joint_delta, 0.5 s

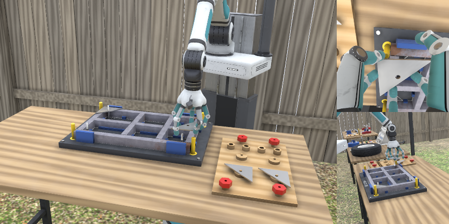R joints -19 39 101 -1 39 136, 580 175 104, 2 0 -100, -45 -89 -1, 74, tips 0 -37 147, 70 -23 147, 27 36 147, -30 44 146, -35 -12 147. Torso joints 796. Base. Camera 1562 786 597, -76 -55 -35, -59 80 2

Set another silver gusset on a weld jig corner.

R522531485499484509486t500507498i500500500m497494499r501493499l507502498 B500500500
